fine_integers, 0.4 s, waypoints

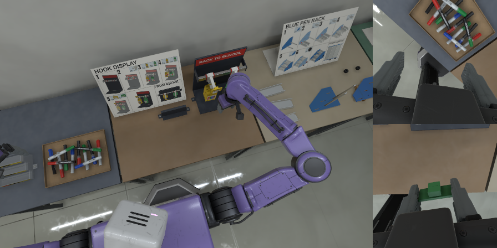R 439 -397 1070, 3 2 -100, 15 -99 -1, 49. L 403 438 1181, 0 0 -100, 57 -82 0, 94. Base. Camera 154 -134 1919, 29 -8 -95, -27 -96 0
43947,-39670,106975,-31178,-2356,-529,4900,40263,43772,118141,29937,9449,46,9400,0,0,0

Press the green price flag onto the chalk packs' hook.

49669,-49684,110158,-31431,-293,-496,3913,40260,43897,118078,29935,9449,40,9400,11,3,3
